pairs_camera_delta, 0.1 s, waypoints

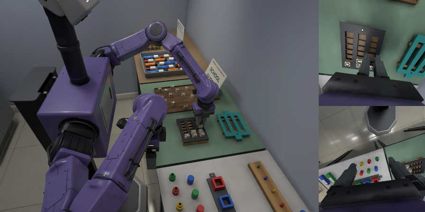R -27 158 682, -1 73 69, -3 -69 73, 94. L 204 82 1003, -1 72 69, 99 -10 12, 17. Base. Camera 819, 1 -73 -69

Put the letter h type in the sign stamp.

R: position x=+0 y=+0 z=+0 | L: position x=-1 y=+9 z=+9 grip=-6 | base forward=+0 left=+0 turn_left=+0.1
